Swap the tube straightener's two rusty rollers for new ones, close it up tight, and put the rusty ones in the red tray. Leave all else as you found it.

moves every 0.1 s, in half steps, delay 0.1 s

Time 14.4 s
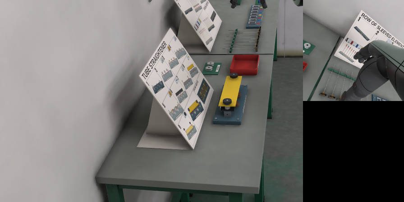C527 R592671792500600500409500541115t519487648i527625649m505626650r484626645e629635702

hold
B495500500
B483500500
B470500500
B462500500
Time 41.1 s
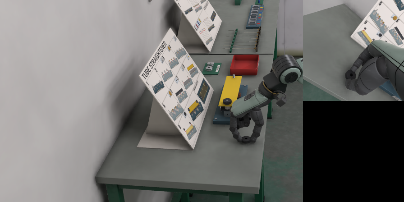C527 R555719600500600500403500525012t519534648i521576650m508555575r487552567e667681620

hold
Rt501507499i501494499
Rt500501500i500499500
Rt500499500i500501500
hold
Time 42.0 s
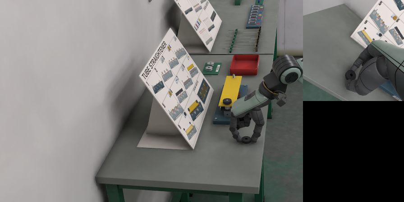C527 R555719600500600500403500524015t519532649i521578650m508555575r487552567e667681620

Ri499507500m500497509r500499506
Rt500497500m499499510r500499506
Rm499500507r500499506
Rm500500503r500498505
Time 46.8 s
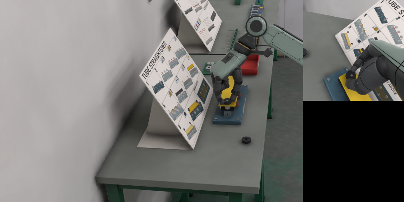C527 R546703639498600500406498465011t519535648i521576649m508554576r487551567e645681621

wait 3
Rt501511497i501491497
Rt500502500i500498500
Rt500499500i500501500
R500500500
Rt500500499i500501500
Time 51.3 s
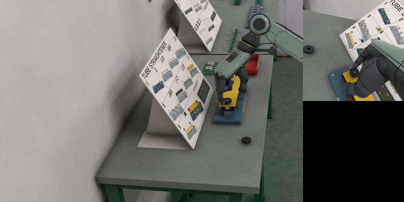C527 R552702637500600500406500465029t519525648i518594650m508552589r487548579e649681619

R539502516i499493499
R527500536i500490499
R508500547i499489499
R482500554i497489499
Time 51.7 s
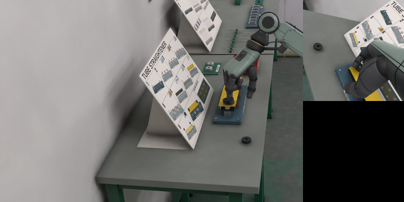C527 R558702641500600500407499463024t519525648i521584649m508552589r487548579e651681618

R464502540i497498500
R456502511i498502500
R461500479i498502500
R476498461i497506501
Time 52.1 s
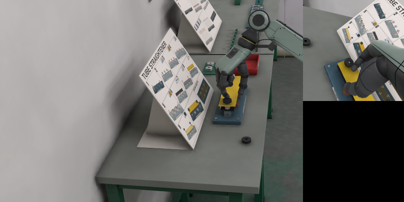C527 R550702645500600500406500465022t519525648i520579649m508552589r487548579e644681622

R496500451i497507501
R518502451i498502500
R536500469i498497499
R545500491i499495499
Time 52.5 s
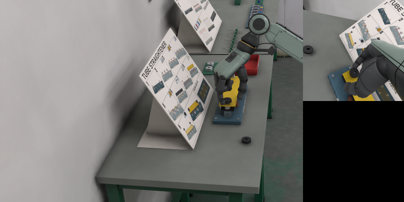C527 R552702637500600500406500465028t519525648i519592651m508552589r487548579e649681619

R541500515i499493499
R525500537i499492499
R506500548i499491499
R483500551
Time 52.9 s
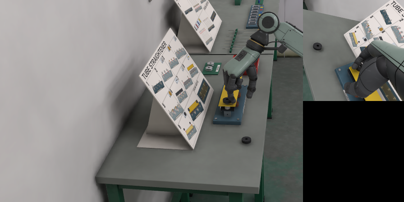C527 R558702640500600500407500464024t519525648i520583650m508552589r487548579e652681617

R467502532
R458502505i497504500
R460500482i497506500
R474498461i496509501
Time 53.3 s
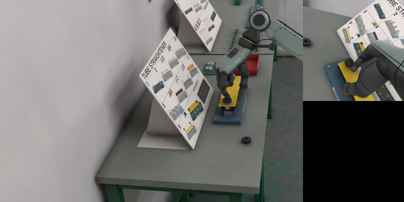C527 R550702646500600500406500465021t519525648i521578648m508552589r487548579e645681622

R487500455i496511501
R498500465i497504500
hold
R503500501i498499500
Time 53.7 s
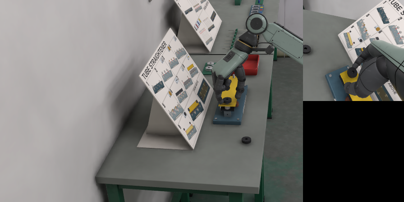C527 R549702639500600500406500465027t519525648i519590650m508552589r487548579e645681621

Ri500497500
hold
Ri500496499
Ri500496499
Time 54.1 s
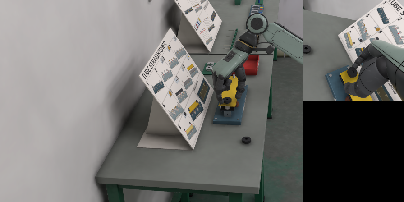C527 R548702639500600500406500465027t519525648i519589650m508552589r487548579e645681621

Ri500496499
R508498494i500495500
R522498478
R516498470i501494500
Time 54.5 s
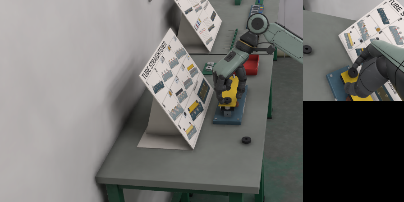C527 R550702638500600500406500465027t519525648i519590650m508552589r487548579e648681619

R475498477i501492499
R439500499
R437500536i500501500
R469500554i499503500
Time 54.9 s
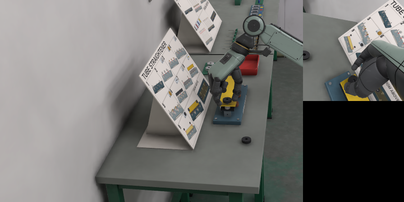C527 R543702636500600500406500465026t521522649i520583650m508552589r487548579e643681621

R522498540t496508499
R563498505t498507500
R564498464t500502500i500501500
R531498445
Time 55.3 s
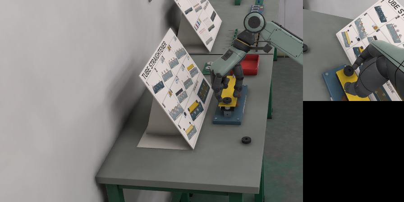C527 R549701641499600500406499465026t519526649i519590650m508552589r487548579e643681622

R476502461i501493500
R438502497t500499500i500495500
R437502536i500498500
R470500553i500499500
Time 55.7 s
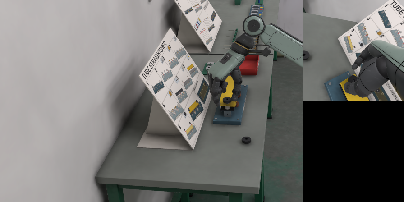C527 R543702636500600500406500465028t522522649i519587650m508552589r487548579e643681621

R522498540t495508499
R560498504t498507499
R563498464t500502500
R530500447
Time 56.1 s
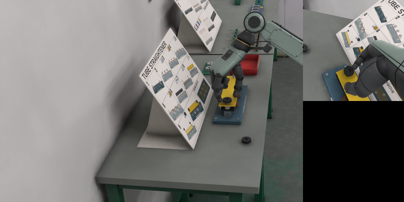C527 R550701640499600500406499465027t519526648i518593651m508552589r487548579e646681620

R478502460t501499500i501493499
R439500494
R437500536
R469500554
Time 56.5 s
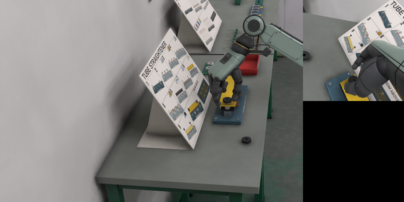C527 R542702637501600500406501465032t524519649i520586650m508552589r487548579e640680622

R522498540t495508499
R561500506t498507500
R563500464t500502500
R531500446
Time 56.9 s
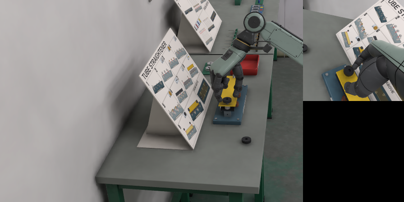C527 R550701639499600500406499465027t519527649i519593650m508552589r487548579e646681620

R477502462t501499500
R438500497t500499500
R438502537i500499500
R470500553
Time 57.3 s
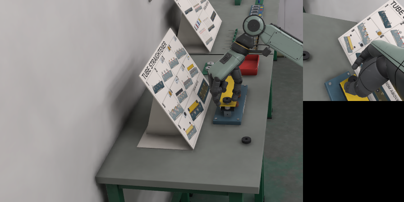C527 R542702638501600500406501465032t521519649i520587650m508552589r487548579e640680622

R523498538t498507499
R560500504t500505500
R563500464t500501500
R535500449
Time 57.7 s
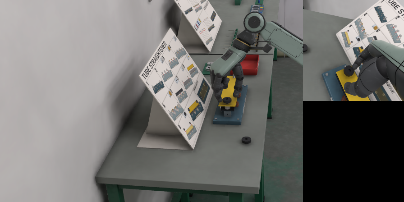C527 R550701639499600500406499465027t519526649i519593650m508552589r487548579e646681620

R491502469
R463500498i500495500
R469500518i500499500
R485500523t500502500i500498500
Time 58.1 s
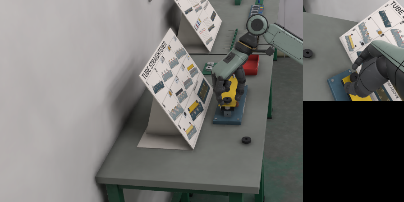C527 R546702637500600500406500465025t519526649i520586650m508552589r487548579e644681621

R497500513t500506500i500495500
R501502502t500509500i501492500
Rt500503500i500496500
Rt500504499i500495499m500500499r500500499
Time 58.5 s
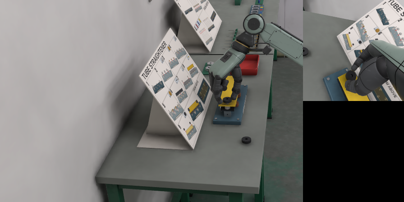C527 R546702639500600500406500465015t519532649i520580650m508552589r487548579e643681621

Rt501508498i501492498m500500496r500500497
Rt501512497i502488497r500500496
Rm500500496
Rt501511498m500500496r500500497
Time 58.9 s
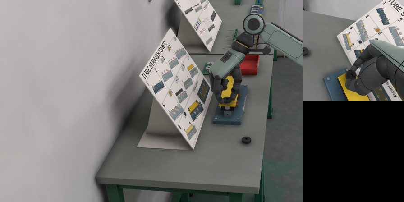C527 R546702639500600500406500465011t519534648i521577649m508553585r487548576e643681621

Ri501491498m500500496r500500497
Rt502511498i501490498m500500496r500500497
R500492500m500500496r500501497
R500476500r500501497
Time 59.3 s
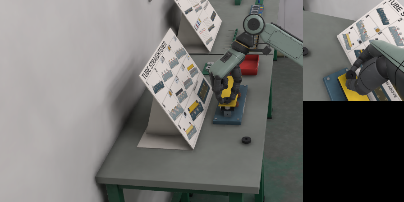C527 R546701639500600500406500465011t519534648i521577650m508553580r487549572e643681621

R500466496m500500497r500501497
R500468487500504500500
R499478476500508500500m500501498r500501498
R500494464500508500500
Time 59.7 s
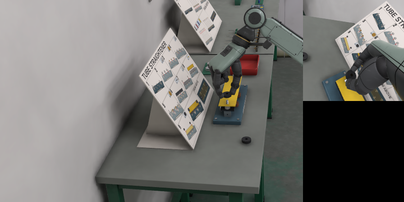C527 R546695636500600500405500468011t519535648i521577650m508553577r487550569e642680621

R501508453499510498500
R501516439500516500500m500501499r500502499
R500520428500520500500
R502520423498520501500
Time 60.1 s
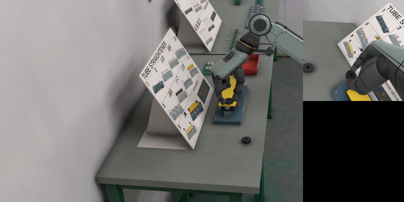C527 R546697625500600500403500477012t519535648i521577650m508554576r487551568e646681619

R502520423499518503500
R500520424500520500500
R500520424500520500500
R501522421498520501500
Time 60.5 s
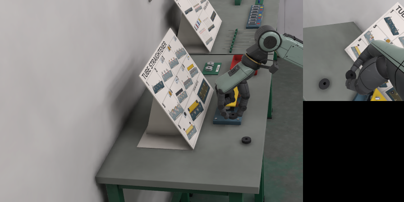C527 R547702605500600500400500494012t519535648i521577650m508554576r487552567e654681616

R501522421498520501500
R501520421498518501500
R500520424498518501500
R500520424500520500500
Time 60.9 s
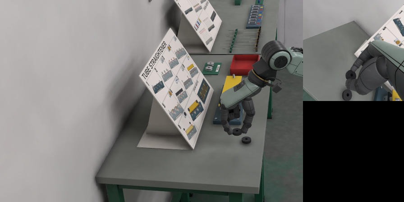C527 R547707588500600500400500509012t519535648i521577650m508554576r487552567e654681616

R501520426500518500500
R500516437498516501500
R501518453498512501500
R500524464499508498500
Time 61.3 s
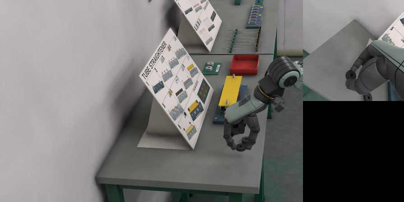C527 R548711574499600500402499522012t519535648i521577650m508554576r487552567e649681613

R499530476499506498500
R501534488
R501530497
Rt503510498i501490497
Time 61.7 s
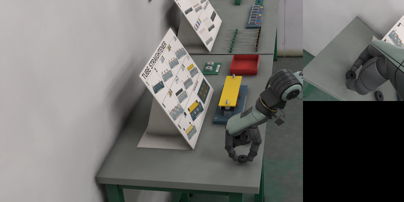C527 R548718571500600500403500525012t519535648i521577650m508554576r487552567e649681612

R501502502
hold
hold
Rt501510498i501492498
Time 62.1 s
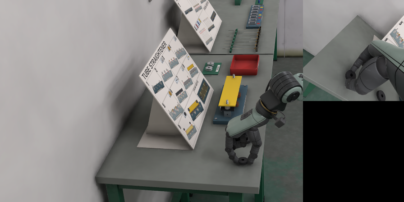C527 R548719571500600500403500525012t520534649i521576650m508554576r487552567e649681613

Rt500504499i500497499
Rt500499500i500501500
hold
Rt500499500
Rt500499500i500501500
Rt500498500i499502500
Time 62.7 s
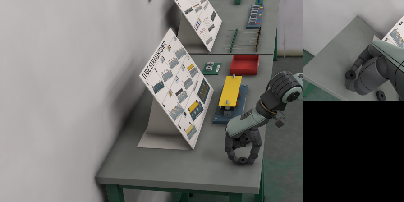C527 R548719571500600500403500525015t520532649i521578650m508554576r487552567e649681613

Rt500494500i499507500m500500502r500499502
Rt500494500i499507500r500497507
Rm500498509r500497508
Rm500498509r500498508
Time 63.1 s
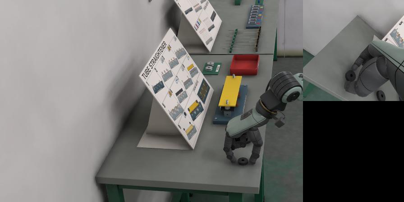C527 R548719571500600500403500525024t520526649i520586650m508554579r487549573e649681613

Ri500501500m500499509r500499505
Rm500499504r500500504
R500484500m500500503r500500502
R500466500m500500502
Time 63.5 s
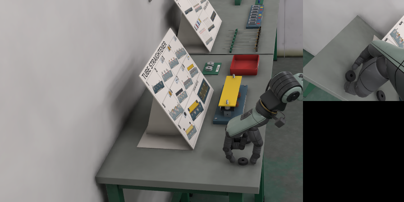C527 R548717571500600500403500524024t520526649i520587650m508552588r487549579e649681613

R500472500
R500488500
hold
hold
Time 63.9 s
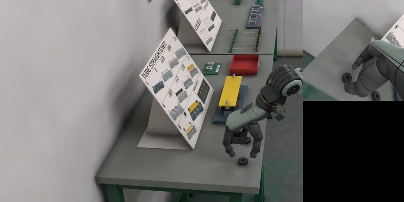C527 R548714571500600500403500525025t520526649i520587650m508552589r487549579e648681612

hold
Rt500497501i500504501m499500503
Rt499487502i502514502m499500519
Rt499474501i505526501m498520545
Rt500467499i509531499m498556555
Rt501474497i509520498m501570539
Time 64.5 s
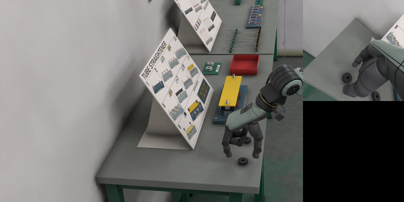C527 R548714571500600500403500525057t519508651i523607652m506559623r487549579e648681612

Ri506512497m502548515
Rm502526501
hold
Ri501506498
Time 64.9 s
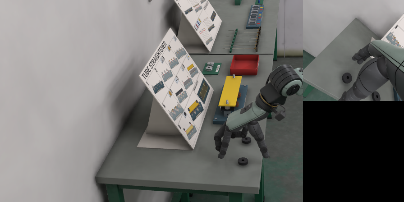C527 R548714571500600500403500525114t520488648i530619651m508622650r487549579e648681612

hold
hold
R502494521t499507501i500500499m500497500
R503488547t499511501i500496499m500493500
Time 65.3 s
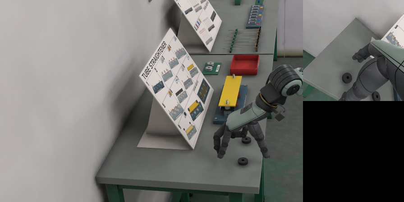C527 R548713571500600500403500524115t520488648i531621651m508625650r487549579e648681612

R506482571t500513501i500493499m500490500
R506478589t500511500i500493499m500489500
R508474597t500511500i500493499m500489500
R509474598t500511500i500492500m500489500
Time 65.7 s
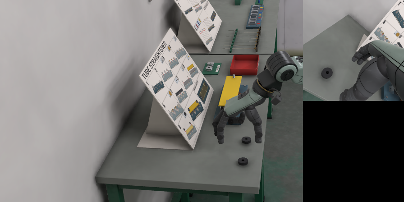C527 R549708591500600499403500524088t520504649i530611650m508612650r487549579e655681616

R507474599t500505500i500490500m500489500
R507474599t500504500i500495500m500495500
R507474599i500496500m500495500
R507474599i501500500m500499500
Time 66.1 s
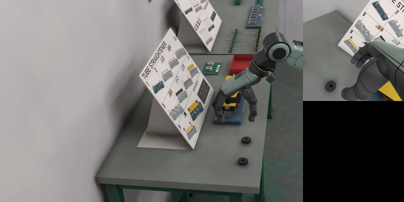C527 R550702613500600499403500524072t520511649i530603650m508602650r487549579e658681616

R507476599t500508500i500496500m500496500r500500498
R507480599t500501500i500498500m500499500r500500501
R508488601t500506500i500496500m500496500r500500499
R506494602t500496500i501500500m500501500r500500501
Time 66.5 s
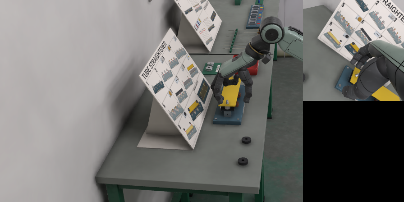C527 R551698633500600499403500524066t520515649i530600650m508600650r487549579e656681616

R507498599t500497500i500501500
R508500597i500501500
R505500582
R504504563
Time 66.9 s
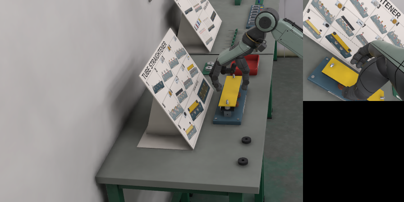C527 R552698657500600499403500524069t519513649i531600650m508600650r487549579e649681619

R503516543
R503528528
R501534515
R500534504t500502500i500498500m500498500
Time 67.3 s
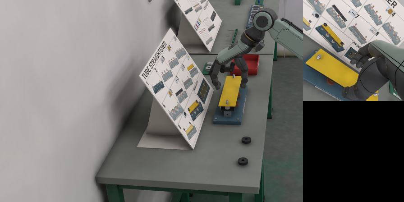C527 R552703664500600499403500524069t519512649i531600650m508600650r487549579e649681620

R500524500t500505500i500495500m500495500
Rt500508500i500492500m500492500
Rt500504500i500495500m500495500
R500500500t500504500i500495500m500495500
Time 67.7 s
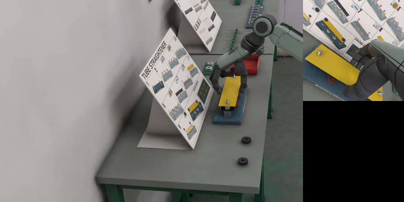C527 R552706664500600500403500524057t519518649i531594650m508594650r487549579e650681619

Rt500499500i500499500m501500500
Rt500507499i500496499m500497499r500500499
Rt501515498i499493499m500494498r500500496
Rt501519497i499491499m500491498
Rr500500496
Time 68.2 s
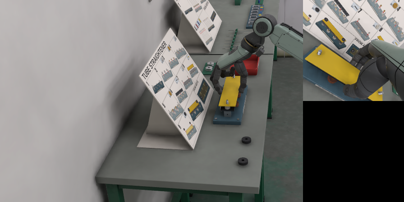C527 R552707664500600500403500525053t519520649i531592650m508592649r487549576e650681619

Rt501519497i499489499m500490498r500500497
R500496500r500500497
R500486500r500500497
R500474500r500501497
